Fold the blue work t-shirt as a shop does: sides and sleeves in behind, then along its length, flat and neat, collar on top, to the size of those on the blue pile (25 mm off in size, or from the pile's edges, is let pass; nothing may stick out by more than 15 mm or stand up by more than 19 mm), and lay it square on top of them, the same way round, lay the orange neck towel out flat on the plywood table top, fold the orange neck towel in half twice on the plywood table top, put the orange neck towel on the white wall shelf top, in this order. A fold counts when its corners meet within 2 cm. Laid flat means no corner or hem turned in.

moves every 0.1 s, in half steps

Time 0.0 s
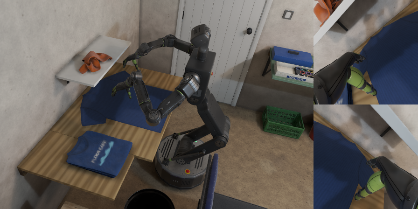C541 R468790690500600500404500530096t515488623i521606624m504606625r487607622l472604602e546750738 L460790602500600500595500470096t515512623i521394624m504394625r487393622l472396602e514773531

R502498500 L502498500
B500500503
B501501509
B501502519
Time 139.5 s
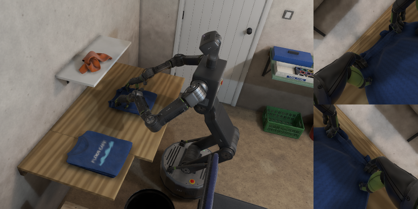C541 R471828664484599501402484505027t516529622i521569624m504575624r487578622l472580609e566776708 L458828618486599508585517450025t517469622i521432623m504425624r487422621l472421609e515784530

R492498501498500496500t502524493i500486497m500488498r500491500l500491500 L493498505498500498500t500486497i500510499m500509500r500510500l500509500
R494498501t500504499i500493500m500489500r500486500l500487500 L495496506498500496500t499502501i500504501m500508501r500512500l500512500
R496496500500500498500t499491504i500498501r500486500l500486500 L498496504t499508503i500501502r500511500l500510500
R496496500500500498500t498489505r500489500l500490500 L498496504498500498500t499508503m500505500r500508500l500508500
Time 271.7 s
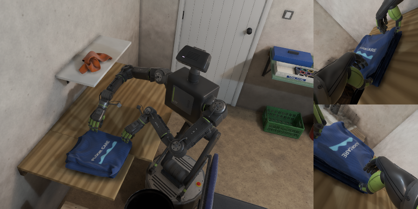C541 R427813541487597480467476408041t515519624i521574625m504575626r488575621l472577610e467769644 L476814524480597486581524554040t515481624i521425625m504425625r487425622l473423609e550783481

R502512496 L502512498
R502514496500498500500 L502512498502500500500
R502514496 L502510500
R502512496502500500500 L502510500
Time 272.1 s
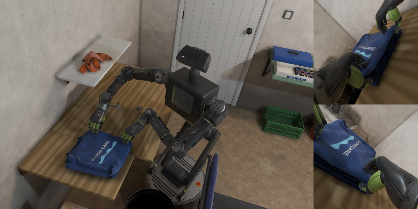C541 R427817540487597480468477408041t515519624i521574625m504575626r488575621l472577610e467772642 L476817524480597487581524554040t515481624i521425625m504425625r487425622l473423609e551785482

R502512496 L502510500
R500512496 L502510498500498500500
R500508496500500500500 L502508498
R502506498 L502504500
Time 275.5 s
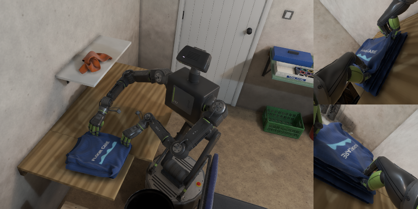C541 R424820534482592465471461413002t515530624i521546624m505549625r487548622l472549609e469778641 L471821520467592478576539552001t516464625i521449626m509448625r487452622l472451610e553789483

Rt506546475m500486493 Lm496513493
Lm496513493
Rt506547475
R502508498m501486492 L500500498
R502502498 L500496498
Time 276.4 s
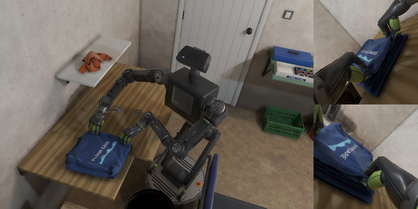C541 R425818535482592465471461413001t515532624i521548625m504548626r487548622l472549609e469776642 L471818521468592478576539552001t517464625i521449626m509448626r487452622l472451610e552788483

R505488513 L504488515
R504492515 L504492517
R503494512 L505494513
L503498506
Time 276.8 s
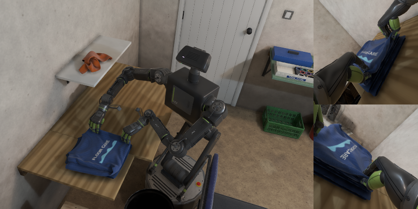C541 R425817537482592465471461413001t515532624i521548625m504548626r487548622l472549609e469773644 L471817524467592478576539552001t517464625i521449626m509448626r487452622l472451610e551788485

hold
L502498500
hold
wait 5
R504496504 L504498504
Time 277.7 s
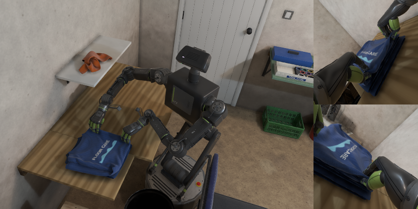C541 R425817537482592465471461413001t515532624i521548625m504548626r487548622l472549609e469773645 L471817524467592478576539552001t517464625i521449626m509448626r487452622l472451610e551788485

R505494509 L505496509
R507494513 L507496513
R506494515 L506496515
R506494517 L506496515
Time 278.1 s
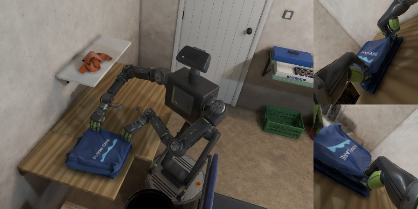C541 R425817540482592465471461413001t515532624i521548625m504548626r487548622l472549609e470770647 L472816527467592478576539552001t517464625i521449626m509448626r487452622l472451610e550788487

R504492515 L505496513
R505494513 L505496513
R505494509 L505496511
hold
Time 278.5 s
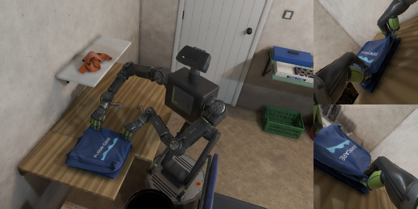C541 R426816543482592465471461413001t515532624i521548625m504548626r487548622l472549609e470766649 L472816529467592478576539552001t517464625i521449626m509448626r487452622l472451610e550789489

hold
R504498500
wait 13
R504494500
R504492502500500502500 L502496500
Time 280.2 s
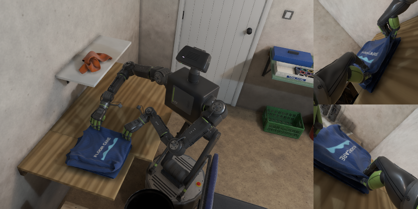C541 R426815543482592465471461413001t515532624i521548625m504548626r487548622l472549609e470765649 L472816529467592478576539552001t517464625i521449626m509448626r487452622l472451610e550789489

R506490505 L504492500
R506488503 L504490500
R504486502 L502490500
R504484502 L502492500500500502500
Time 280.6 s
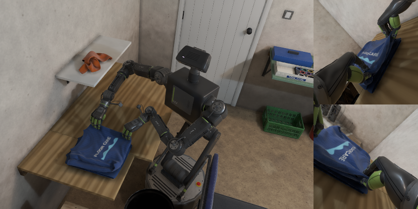C541 R426814544482592465471461413001t515532624i521548625m504548626r487548622l472549609e470763650 L472815529467592478576539552001t517464625i521449626m509448626r487452622l472451610e549788488

R504482500 L502490500
R504480498 L502488500e494488497
R503478494 L502486498
R503476492 L502484496
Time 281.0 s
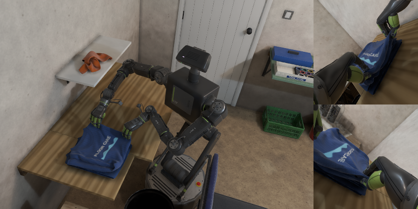C541 R426810543482592465471461413001t515532624i521548625m504548626r487548622l472549609e469761650 L472813529467592478576540552001t517464625i521449626m509448626r487452622l472451610e549787488

R501476488 L501484494
R500476486 L499484494
R500478486 L501486494
R502478486 L501486494
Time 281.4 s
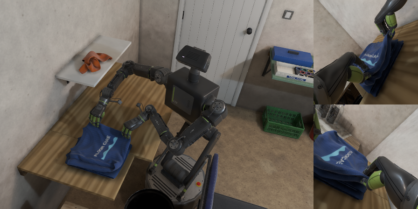C541 R425805540482592465471461413001t515532624i521548625m504548626r487548622l472549609e469763648 L471810528467592478576540552001t517464625i521449626m509448626r487452622l472451610e548786487

R500480484 L501488494
R500484484 L500492496
R501490488 L502498498
R501494492
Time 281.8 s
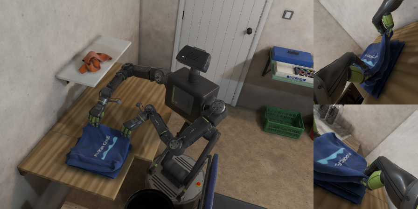C541 R425803537482592465471461412001t515532624i521548625m504548626r487548622l472549609e468766646 L471809527467592478576540552001t517464625i521449626m509448626r487452622l472451610e548785486

R501500492 L504504500
R501506494 L504508500
R501512494 L504512500
R501518494 L504512500
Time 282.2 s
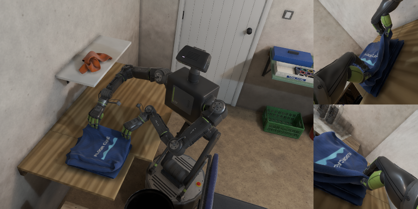C541 R424805536482592465471461413001t515532624i521548625m504548626r487548622l472549609e467769644 L471811527467592478576540552001t517464625i521449626m509448626r487452622l472451610e549786487

R502522496 L504512498
R502522496 L504512498
R502522496 L504512500
R502520498 L504512500
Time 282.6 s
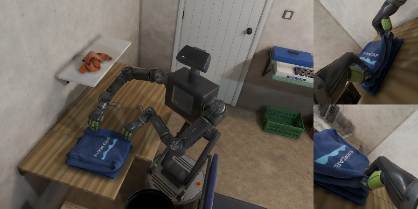C541 R424811535482592465471461413001t515532624i521548625m504548626r487548622l472549609e468772643 L472814527467592478576540552001t517464625i521449626m509448626r487452622l472451610e550787487

R502518502 L504510500
R504518502 L504508500
R504516500 L504508500
R504514500 L502508500
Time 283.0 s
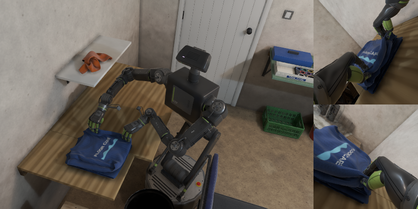C541 R424815535482592465471461413001t515532624i521548625m504548626r487548622l472549609e469774643 L472817527467592478576540552001t517464625i521449626m509448626r487452622l472451610e551789487

R502512500 L502506502
R502512502 L504506502
R502510502 L504504502e507516509
R504508502 L504504500e509520511
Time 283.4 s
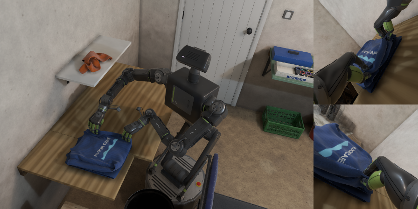C541 R424817536482592465471461413001t515532624i521548625m504548626r487548622l472549609e469775643 L472818527467592478576540552001t517464625i521449626m509448626r487452622l472451610e551790488

R504504500 L504502500e505512507
R504504500 L504502500
hold
hold
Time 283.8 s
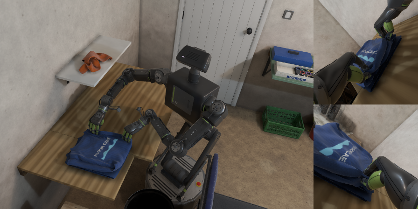C541 R424818536482592465471461413001t515532624i521548625m504548626r487548622l472549609e469775643 L472819527467592478576540552001t517464625i521449626m509448626r487452622l472451610e552792489

hold
R500502498 L500500498
R498506496 L498502496
R498504496
hold
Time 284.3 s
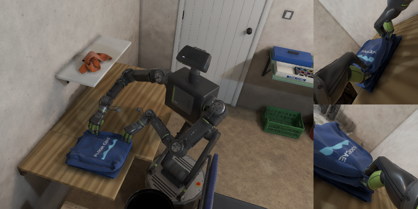C541 R424819535482592465471461413001t515532624i521548625m504548626r487548622l472549609e469776642 L472819527467592478576540552001t517464625i521449626m509448626r487452622l472451610e552792489

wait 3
L500500498
hold
hold
L502498498
hold
hold
R502500500
R502498502 L502496498
R502494504 L502494498500500498500
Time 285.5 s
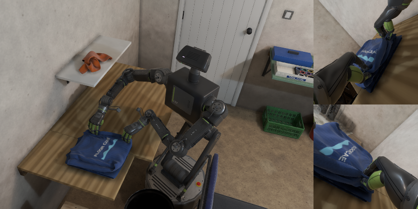C541 R424819536482592465471461413001t515532624i521548625m504548626r487548622l472549609e469776642 L472819527467592478576540552001t517464625i521449626m509448626r487452622l472451610e552792488

R504490504500500498500 L502494500
R505488507 L504494502
R505488509 L504494500
R507490511 L504492500
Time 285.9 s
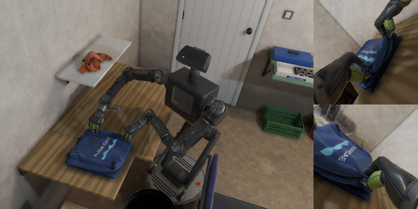C541 R424817537483592465470461413001t515532624i521548625m504548626r487548622l472549609e469773644 L472818527468592478576539552001t517464625i521449626m509448626r487452622l472451610e552792488

R507490513 L504494502
R508494517 L504494504
R508498519
R508500519500498500500 L504496502
